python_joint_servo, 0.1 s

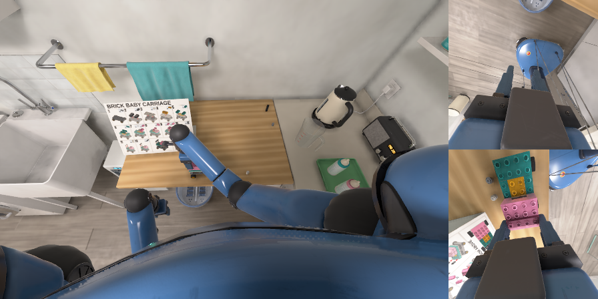R joints -37 26 82 0 -109 136, 482 91 120, 0 0 -100, -99 14 0, 63. L joints 6 -26 135 0 -109 -6, 265 234 91, 0 0 -100, 0 -100 0, 40. Torso joints 831. Base. Head -10 59. Camera 97 -12 833, 51 -9 -86, -17 -99 0
right.servo_j([-0.651, 0.458, 1.434, 0.002, -1.895, 2.367])
right.gripper.move(0.063)
left.servo_j([0.098, -0.457, 2.362, -0.001, -1.905, -0.097])
left.gripper.move(0.040)
torso.move(0.831)
base.move(0.000, 0.000, 0.000)
head.move(-0.173, 1.031)

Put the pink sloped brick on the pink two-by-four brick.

right.servo_j([-0.650, 0.456, 1.434, 0.002, -1.892, 2.365])
right.gripper.move(0.053)
base.move(0.000, 0.000, -0.001)
head.move(-0.175, 1.031)
